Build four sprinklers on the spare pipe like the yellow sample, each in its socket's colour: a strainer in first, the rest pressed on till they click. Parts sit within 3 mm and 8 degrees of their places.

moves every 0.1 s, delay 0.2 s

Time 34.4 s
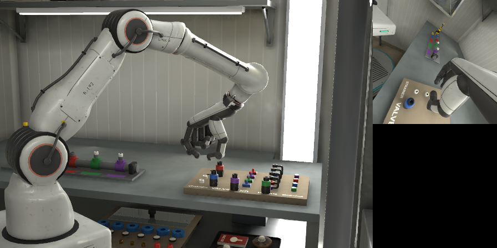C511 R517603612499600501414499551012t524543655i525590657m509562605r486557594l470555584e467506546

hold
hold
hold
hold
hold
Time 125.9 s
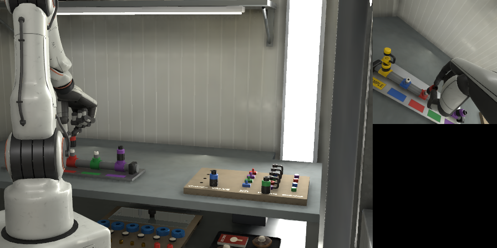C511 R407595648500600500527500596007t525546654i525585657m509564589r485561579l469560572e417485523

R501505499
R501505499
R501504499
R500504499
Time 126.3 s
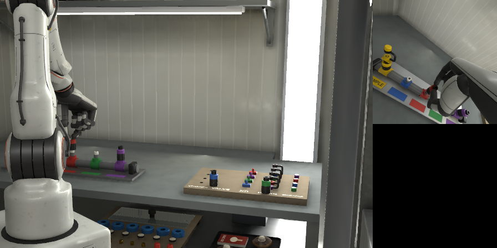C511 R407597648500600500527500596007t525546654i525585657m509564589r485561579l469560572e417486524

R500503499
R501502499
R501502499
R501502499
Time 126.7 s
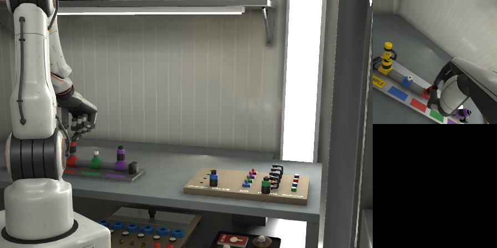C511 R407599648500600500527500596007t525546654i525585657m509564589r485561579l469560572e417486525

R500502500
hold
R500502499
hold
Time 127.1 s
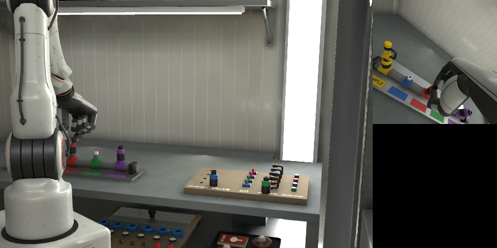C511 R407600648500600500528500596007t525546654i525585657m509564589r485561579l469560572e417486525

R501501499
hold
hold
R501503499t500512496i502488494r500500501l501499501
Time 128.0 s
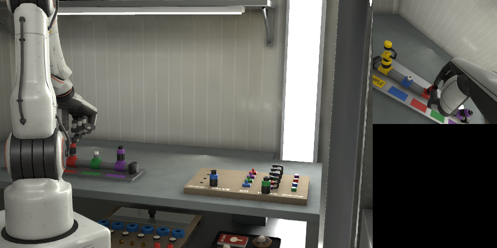C511 R407601649500600500527500596006t525547654i525585657m509564590r486561581l469559573e417486526

R501513497r500501499
R501515497
R501515497
R500515497
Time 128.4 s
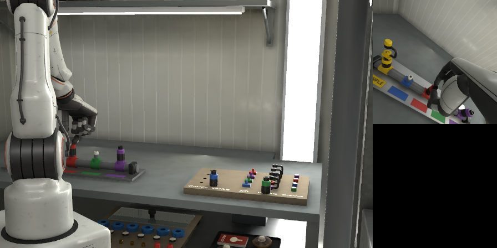C511 R408602648500600501527500596007t524546654i525585656m509564590r486561580l468559572e417486527

hold
hold
R500511497
R499507498
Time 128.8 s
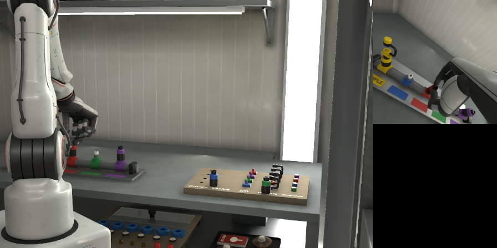C511 R408603648499600501527499596007t524546654i525585655m509564590r486561580l468559572e417486527

R499503498
R499499499
R499499499
hold
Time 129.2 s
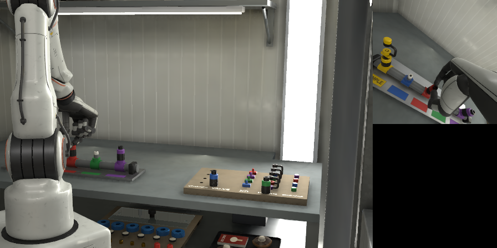C511 R408602648500600500528500596007t523546655i525585656m509564590r486561580l468559572e417486526

hold
R500499499
hold
Rt504528484m500500499
hold
hold
R501499499
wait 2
R500499499t503521490i504481490
Rt501506498i501494498
R499499499t500499500i499500500
Rt499498500i499502500
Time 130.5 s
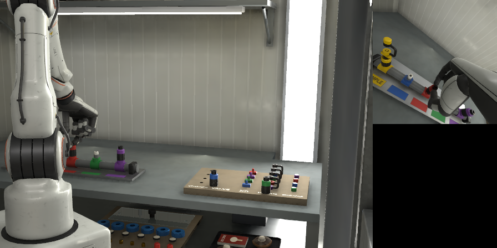C511 R408602648500600500528500596007t524546655i526584657m509564589r486561580l468559572e417486526

Rt500497500i500503500
Rt500497500i500503500
Rt500497500i499504500m500498506r500497504l501498504
Rt501499500m500497510r500498504
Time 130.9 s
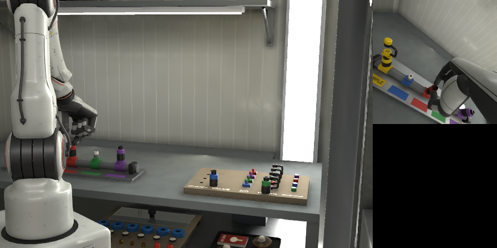C511 R407602648500600500527500596011t523544655i525587657m509564589r486561580l468559572e417486526

Rm500497511r500497509l501498508
Rm500500509r500499506
Rt500500499m500500503l500500504
R501495499m500501503r500500503l501500502
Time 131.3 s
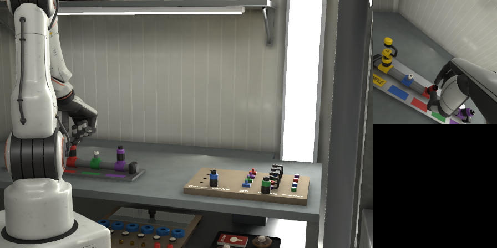C511 R407602648500600500527500596012t524542655i525590657m509561601r486558588l469556580e417486526

R500491499m500501503r500499504l501500502
R500487499r500500503l501500502
R502485498r500500503l500500502
R508482496l500499502
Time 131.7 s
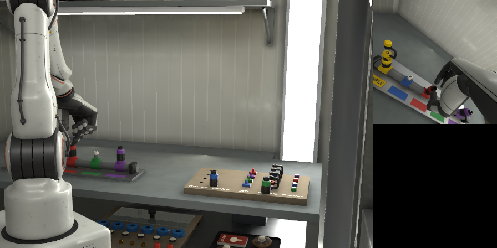C511 R407599648500600500528500596012t524542654i524591657m509562605r486557592l470556583e417486525

R516482492
R530486486
R543491480
R552496475
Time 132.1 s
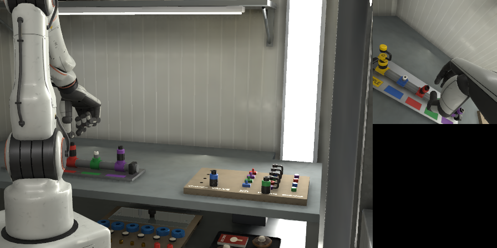C511 R415592645500600500527500596012t524542654i524591657m509562605r486557594l469555585e418485517

R556499473
R558500472
R558500473
R558501472
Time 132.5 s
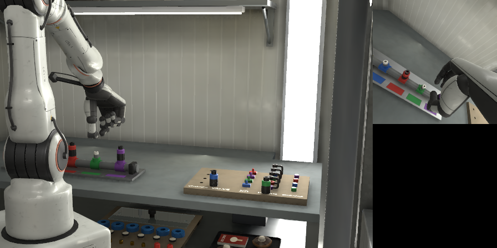C511 R439591634499600501527500596012t524542654i524591657m509562605r486557594l469555585e417485507

R558502472
R559502472
R559501473
R559501472
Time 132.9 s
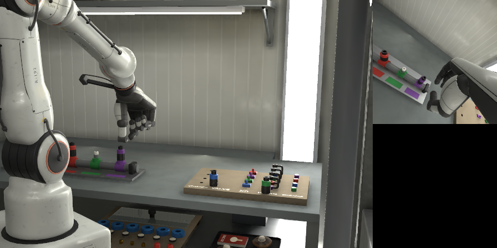C511 R464592622499600501528499596012t524542654i524591657m509562605r486557594l469555585e414486506

R558502472
R558502473
R558502473
R557502473499499499500
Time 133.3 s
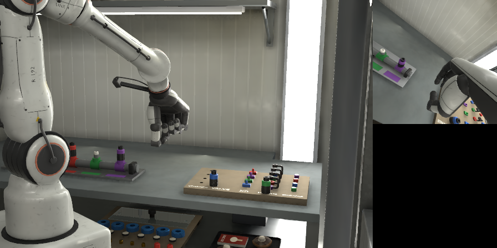C511 R490592610499600501528499596012t524542654i524591657m509562605r486557594l469555585e417485513

R556503473
R550505476
R542505480
R530505486
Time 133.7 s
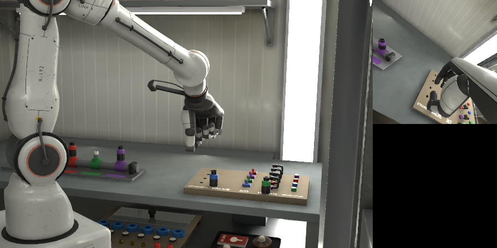C511 R514594599499600501527499596012t524542654i524591657m509562605r486557594l469555585e429486520

R519504491
R509502495
hold
hold
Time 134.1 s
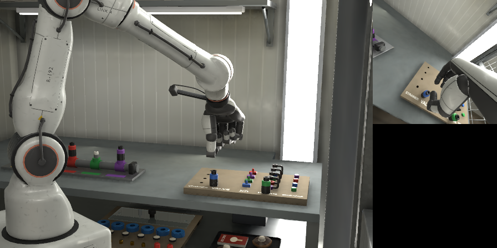C511 R524595594500600500527500596012t524542654i524591657m509562605r486557594l469555585e435487522

hold
R499500500
hold
R498500500
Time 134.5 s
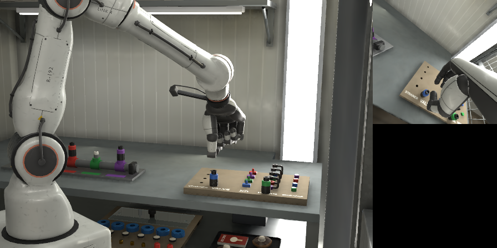C511 R524596594500600500527500596012t524542654i524591657m509562605r486557594l469555585e435487522

R498500500
hold
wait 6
R499509499
R500520499
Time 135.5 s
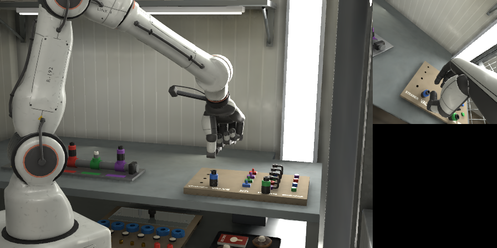C511 R524596594500600500527500596012t524542654i524591657m509562605r486557594l469555585e435487522

R500525499
R500524499
R499520499
R499515500
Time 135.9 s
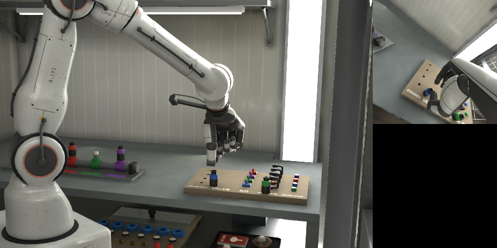C511 R524604594500600500527500596012t524542654i524591657m509562605r486557594l469555585e439488524

R500507500
hold
hold
R499499499t500503500i500497500
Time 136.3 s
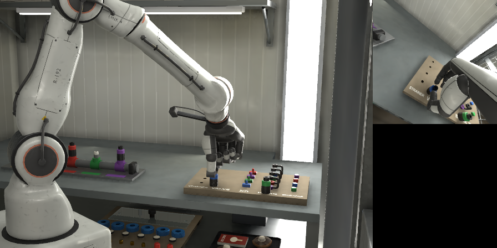C511 R524610594500600500527500596012t524542654i524591657m509562605r486557594l469555585e442489525

Rt500505500i501495500
Ri501494499
Rt500503500i501494499
Rt500502500i500498500
Rt500501499i500497499m500500499r500500499l501500499
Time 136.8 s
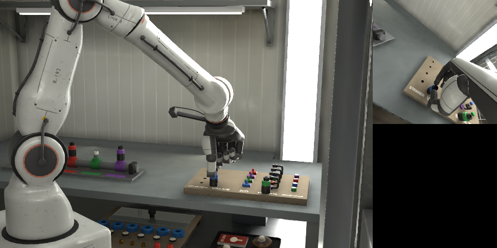C511 R524610594500600500527500596006t524547655i525586657m509562605r486557594l469555585e441489525

Rt501504497i501494496m500500496r500500496l501501496
Rt501507496i501491495m500500495
Rm500500495r500500496l501501496
Rt501510496m500500496r500500496l501501496
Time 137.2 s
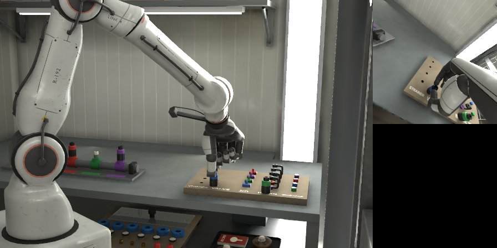C511 R524610594500600500527500596006t524546654i525585656m509562602r486557591l470556582e441489525

Rm500500496r500500496
Rm500500496r500501496l500501497
Rm500500496r500501496l500501497
Rm500500496r499501496l500501497
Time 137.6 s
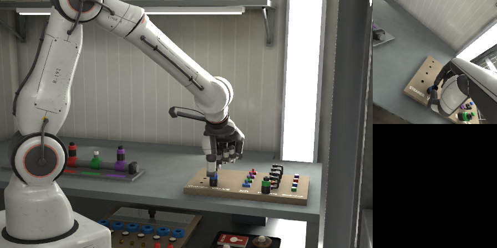C511 R524610594500600500527500596006t524546654i525585656m509562596r486557586l470557578e441489525

Rm500500496r499501496l500501497
hold
R500499499m500501497r500502498l500501498
hold
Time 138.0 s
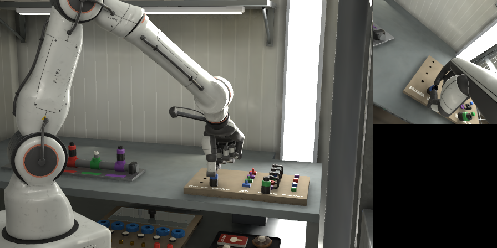C511 R524610594500600500527500596006t524546655i525585656m509562591r486559581l469559574e441489525

hold
Ri502491497m500501500r499502499
hold
R499498500
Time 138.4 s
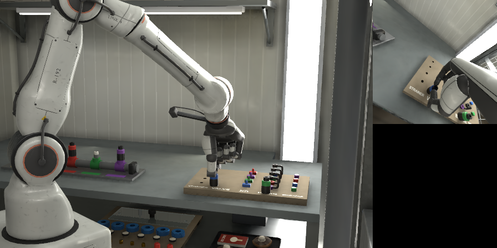C511 R524610594500600500527500596007t524546655i525585656m509563589r486560580l469559572e441489525

R499496500
R500493499
R500491499
R496487501
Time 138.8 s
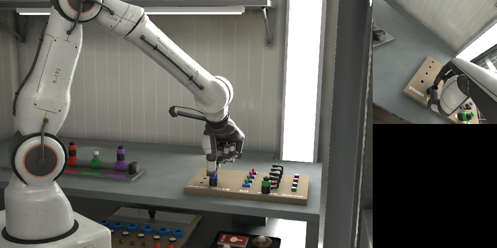C511 R524609594500600500527500596007t524546654i526585657m509564589r485561580l469560572e441489525

R491483503
R480480508
R466481514
R453483519
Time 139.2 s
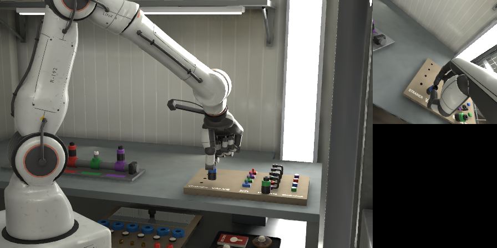C511 R521603595500600500527500596007t524546654i526585657m509564589r485561580l469560572e435487523

R446485523
R443487524
R442488524500500501500
R442489524
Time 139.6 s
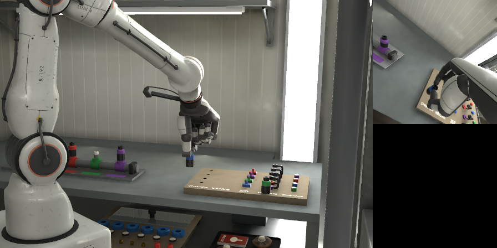C511 R500596605501600500527500596007t524546654i526585657m509564589r485561580l469560572e420485516

R443489525
R443489525
R442488525
R442489524
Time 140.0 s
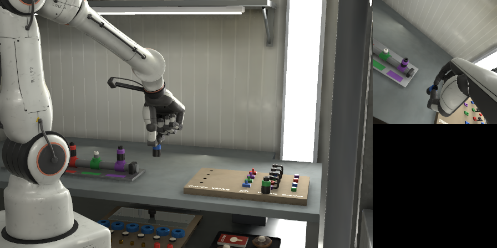C511 R475591616501600499527500596007t524546654i526585657m509564589r485561580l469560572e413486506

R442489525
R443489525
R443489525
R442489525
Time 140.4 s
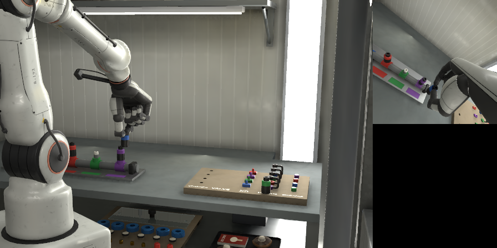C511 R449586627501600500527500596007t524546654i526585657m509564589r485561580l469560572e415486502

R442489526500500501500
R443489525
R442489525
R443494525
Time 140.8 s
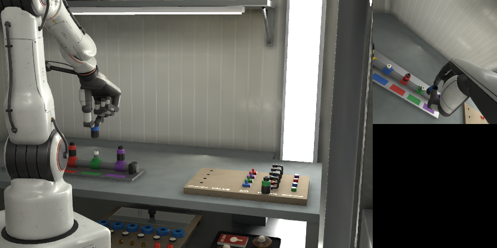C511 R423581638501600499527500596007t524546654i526585657m509564589r485561580l469560572e419485508

R443501526
R449511522501500501500
R459521518
R473524512
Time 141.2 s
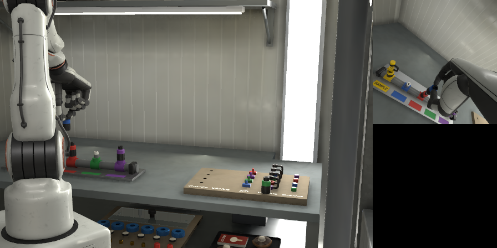C511 R397580650501600499527500596007t524546654i526585657m509564589r485561580l469560572e416485522

R484522507
R493515503
hold
R501501499
